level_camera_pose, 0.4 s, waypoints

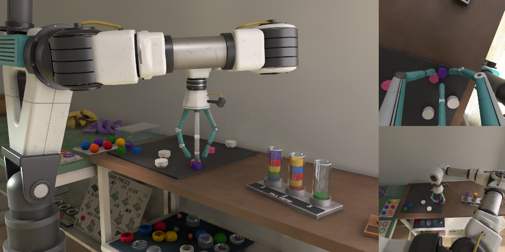R 21 340 1148, 0 100 0, -86 0 -50, 41, tips 0 -27 199, 24 14 200, -23 14 199. Base. Camera 388, 0 21 98, 100 0 0
R505585537500600500414500450041t500500500i500500500m500500500 B500500500

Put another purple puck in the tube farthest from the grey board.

R505590537500600500414500450041i499499500m501499500
